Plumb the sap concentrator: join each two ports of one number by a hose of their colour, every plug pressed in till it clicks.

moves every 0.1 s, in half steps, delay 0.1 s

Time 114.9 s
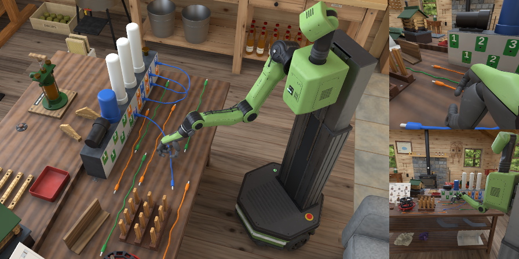C550 R469868511489584447401494512009t518530607i518564608m507543574r490540566e562845569

R521540452505482507500
R512538472504490499500
R508532485503496495500
hold
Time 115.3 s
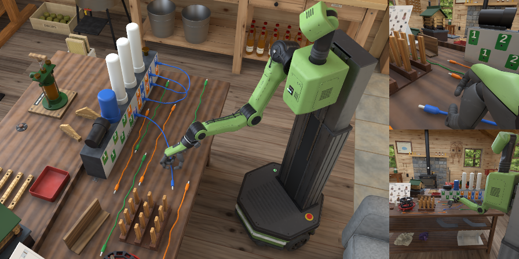C550 R473876503492586450400490499009t518530607i518564608m507543574r490540566e566845563

R502506498500500498500
hold
R500500500
R499504494500500498500
R500518474499498494500
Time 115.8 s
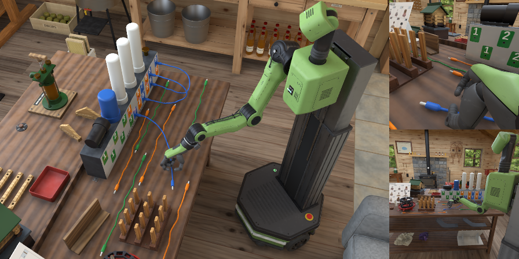C550 R473877502493586450400491500009t518530607i518564608m507543574r490540566e565845563

R503532459500496490500
R502538461502496489500
R500536476503496491500
R500532488503498493500
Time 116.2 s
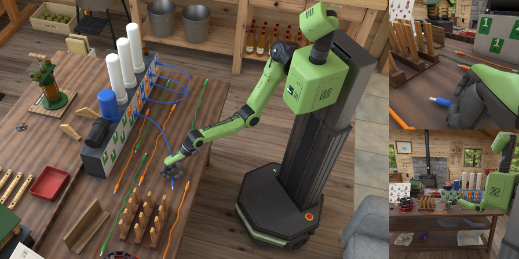C550 R473884495499587450400498497009t518530607i518564608m507543574r490540566e563842559

R501524496503498495500
R500512500
hold
hold
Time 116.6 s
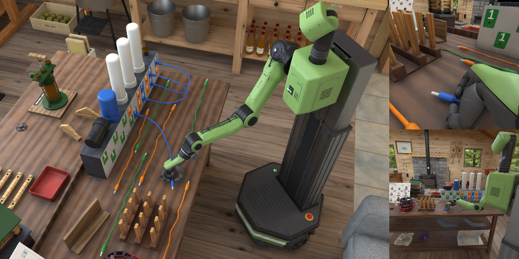C550 R474887495502588452400500496009t518530606i518564608m507543574r490540566e560841557

hold
Rt499501500i500499500
Rt500504500i501495500
hold
Rt500504500i501495500
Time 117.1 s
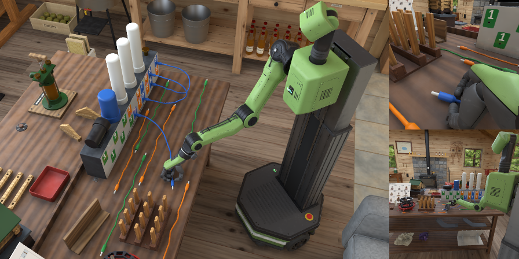C550 R474887495502588452400500496006t518532606i518562608m507543574r490540566e560841557

Ri500495500
Rt499502500i500495500
Rt499498500i500499500
Rt500505497i501494497m500500499r500501498
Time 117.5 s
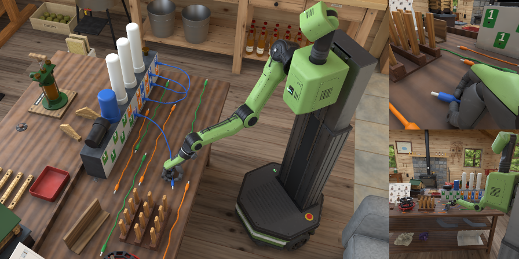C550 R474887495502588452400500496001t518534607i518557608m507543574r490540566e560841557

Rt501512493i502488493m500500497r500500497
Rt501516492i503486491
Ri502486492m500500497r500500497
R498484511499502504500t501512494i500490494m500500497r500500497
